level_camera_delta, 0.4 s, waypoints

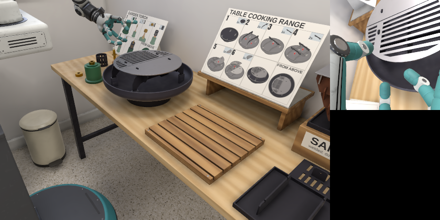R -199 340 1236, 82 45 -36, -39 89 22, 62, tips 0 -39 147, 113 -36 129, 23 31 147, -23 31 147, -113 -37 129. Base. Camera 568, 1 53 85, 100 -1 0

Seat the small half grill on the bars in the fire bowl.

R495441507502498502501t500500500i499501500m500500500r500500500l501500501 B500500500
